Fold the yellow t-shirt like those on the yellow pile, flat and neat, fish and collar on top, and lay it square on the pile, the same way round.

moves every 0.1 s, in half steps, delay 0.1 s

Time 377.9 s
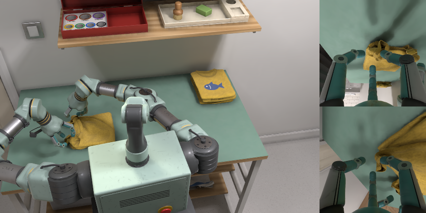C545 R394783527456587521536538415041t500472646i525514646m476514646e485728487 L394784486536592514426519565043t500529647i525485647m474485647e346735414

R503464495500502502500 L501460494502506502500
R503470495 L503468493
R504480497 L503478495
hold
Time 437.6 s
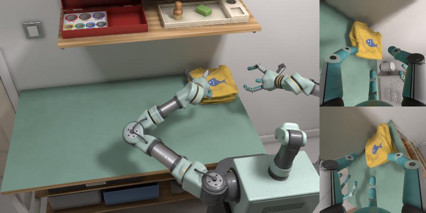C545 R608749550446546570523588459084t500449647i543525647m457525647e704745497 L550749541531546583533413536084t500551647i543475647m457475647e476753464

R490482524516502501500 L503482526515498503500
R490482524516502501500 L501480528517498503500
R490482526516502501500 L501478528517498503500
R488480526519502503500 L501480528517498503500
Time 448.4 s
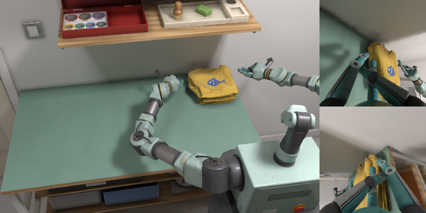C545 R613776605441533573513594468030t500533630i513513655m484508655e687733507 L524778583541536584517407531030t500466630i513488655m485492655e482766465

R494522523503520508500 L498518533504474489500
R492522524503520508500 L500518535504474487500
R492522524503520508500 L502518534504474487500
R492522522503520508500 L504520534504474487500
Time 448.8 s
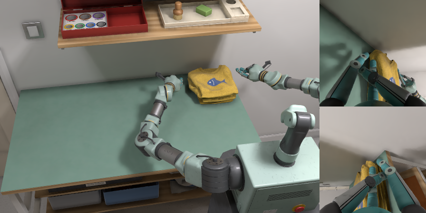C545 R612780610448529580505595469030t500533630i513513655m484508655e682737509 L523781589530532590506405531030t500466630i513488655m485492655e487771468

R490522522503520508500 L506520533506474487500
R489522520503520508500 L506518531506476489500
R487520519503518508500 L506516531508478488500
R489518516503516508500 L507518527506480489500
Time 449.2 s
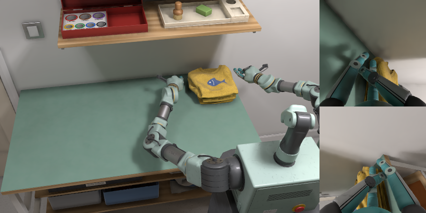C545 R611785615457526586497595470030t500533630i513513655m484508655e676742510 L523785596519527594494404529030t500466630i513488655m485492655e496778471

R490516514503514508500 L509516525506482489500
R490516514503512508500 L508516521506484489500
R492514510503512506500 L507508519506486491500e566524517
R491510508503510504500 L507508515505488493500e574530515
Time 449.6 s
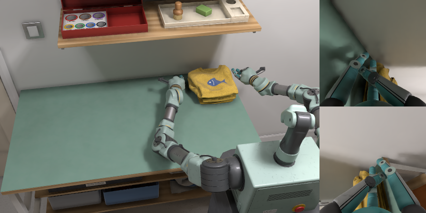C545 R609788618463522590490596473030t500533630i513513655m484508655e671748511 L524788601511523597485404524030t500466630i513488655m485492655e505784474

R494506503 L506506509503492495500e565524511
L502508502502494498500
hold
R502498498500500502500
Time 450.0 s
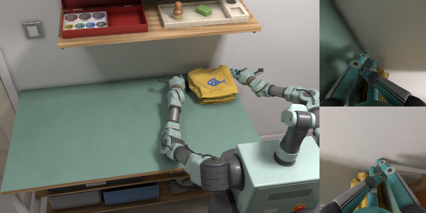C545 R608789619466521592489596474030t500533630i513513655m484508655e667750511 L522788602506520598481404521030t500466630i513488655m485492655e514788475

R504500499
hold
hold
hold
hold
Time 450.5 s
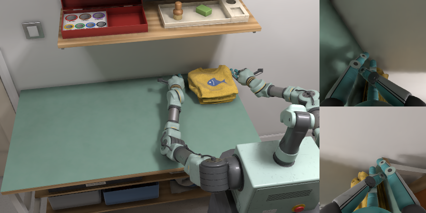C545 R607789619466521592488596474030t500533630i513513655m484508655e666751511 L521788602506520598481404520030t500466630i513488655m485492655e514788475

hold
hold
R504496499 L520510498
R504486499e492488501 L520500498e507490503
R504468499e492472501 L520482498e507472503
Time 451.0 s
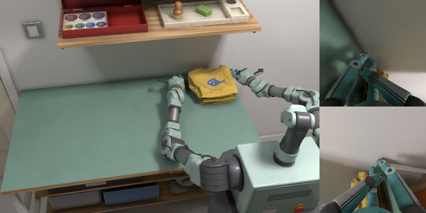C545 R608789619466520592488596474030t500533630i513513655m484508655e667751511 L522788602506520598481404521030t500466630i513488655m485492655e515788476

R504448499e494454501 L514456498e504454501
R501434496e494444501 L499432496e499440504
R497434492e492446501 L497434492e501440504
R497442494e490452500 L497444494e503442504
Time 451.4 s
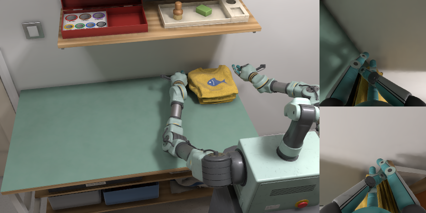C545 R609781619466520592488596474030t500533630i513513655m484508655e668744511 L525781603507521598481404522030t500466630i513488655m485492655e516782476

R499456496e488464500 L501458496e505446503
Le505464503
L504492497
L502498498
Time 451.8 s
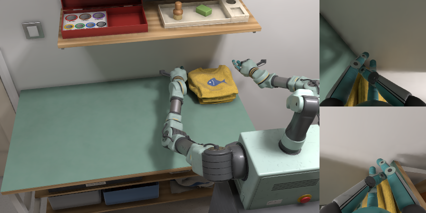C545 R608774619466520592488596474030t500533630i513513655m484508655e667736511 L524775602507521598481404521030t500466630i513488655m485492655e515774475

hold
hold
hold
R499500496 L501500496
R500506498 L501506496
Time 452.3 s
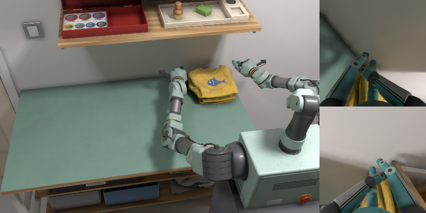C545 R608775619466521592488596474030t500533630i513513655m484508655e667736511 L524775603507521598481404522030t500466630i513488655m485492655e515774475

R500514498 L502514498498502502500
R502516498 L500518498
R501520496500500498500 L500520498498502502500
R501524496 L499522496
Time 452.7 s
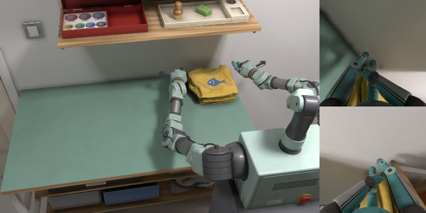C545 R608777619466521592488596474030t500533630i513513655m484508655e666738511 L524777603507521597482404522030t500466630i513488655m485492655e515774475

R499526496 L501524496498502502500
R501526496 L501526496
R499526496498500500500 L502526498499502504500
R499524496 L500526498
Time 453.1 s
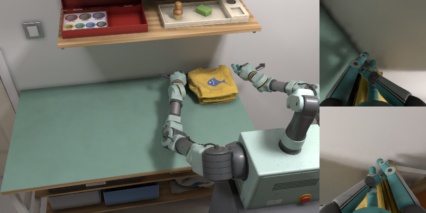C545 R608782619466521592489596474030t500533630i513513655m484508655e665742510 L524782603508522597483404523030t500466630i513488655m485492655e515774475

R499524496 L502522498498502502500
R501522496 L501520496498502502500
R501516496 L501516496
R501512496 L501514496
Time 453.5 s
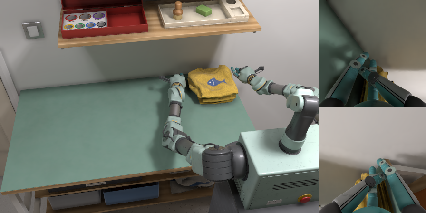C545 R608787619466522591489596473030t500533630i513513655m484508655e663746510 L524787603509523597485404524030t500466630i513488655m485492655e516774475

hold
hold
hold
hold
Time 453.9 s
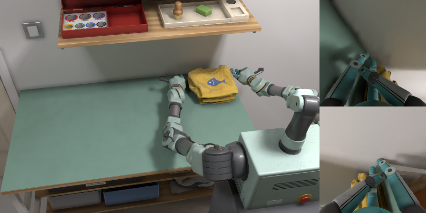C545 R608789619466522591489596473030t500533630i513513655m484508655e662748509 L524789603509523597486404524030t500466630i513488655m485492655e516775475

hold
hold
R499494494 L503494495
R499492492
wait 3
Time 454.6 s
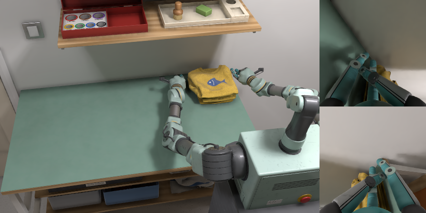C545 R608789619466522591489596473030t500533630i513513655m484508655e662748509 L524789603509523597486404524030t500466630i513488655m485492655e516775475

hold
L504496497
R497496496 L506496497
R495496495 L510496498
R491496494 L512496498
R491494494 L516496499
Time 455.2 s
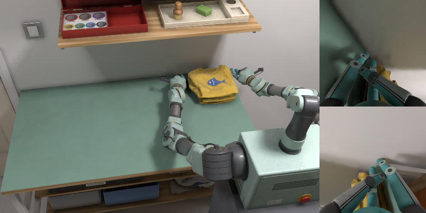C545 R608789619466522591489596473030t500533630i513513655m484508655e662748509 L525789603509523597486404524030t500466630i513488655m485492655e516775475

R489494494 L516496499
R489494494 L516496499
R489494494 L514496498
R489494496 L514496498
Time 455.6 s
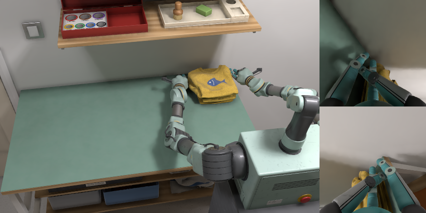C545 R606789619466522591489596473030t500533630i513513655m484508655e661748509 L527789603509523597486404524030t500466630i513488655m485492655e518775475

R489494496 L516494497
R489494494 L518494499
R489494494 L518494499
R489494494 L516496499
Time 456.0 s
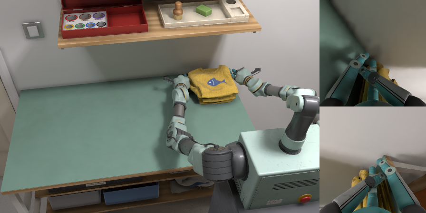C545 R604789618466522591489596473030t500533630i513513655m484508655e659747510 L530789604509523597486404524030t500466630i513488655m485492655e520776476

R489494494 L514496498
R489494494 L514494498
R489492494 L516492499
R489492494 L516492499e526502510
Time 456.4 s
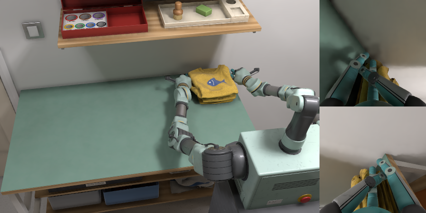C545 R602788618466522591489596473030t500533630i513513655m485508655e658747510 L532788604509523597486404525030t500466630i513488655m485492655e522776476

R489492494m500500501 L516492499e534504508
R488492492 L516492499e542508509
R489492494 L518492499m498500500e548506508
R489492494m500499500 L516490499m497499501e559504510
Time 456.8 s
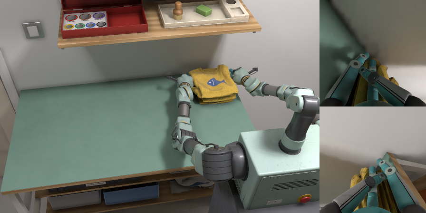C545 R600788618466522591489596473030t500533630i513513655m485508656e657747510 L535788605509523597486404524028t500466630i513488655m487493655e527778476

R489492494m496501501 L516492499e569502510
R491492494 L514494498m495498502e563500511
R491492494 L514500498m494498501e548498510
Rm496501500 Lm492497502e528496507
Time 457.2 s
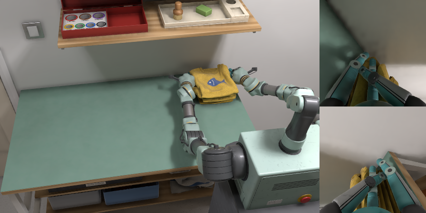C545 R599787618466522591489596473029t500533630i513513655m487508656e656746510 L536787605509523597486404524026t500466630i513488655m490494655e536779477

hold
Lm485494503
Lm484494503
Rm493504501 Lm484495502
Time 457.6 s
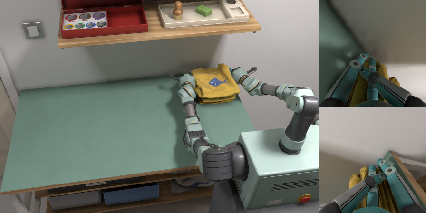C545 R598787618466522591489596473026t500533630i513513655m490505654e656746510 L537787605508523597486404524027t500466630i513488655m490493655e540780477

Rm492505501 Lm487496501
Rm491505501 Lm489497501
Rm490506501 Lm487496501
Rm489506501 Lm484495501
Rm488507501 Lm485495501
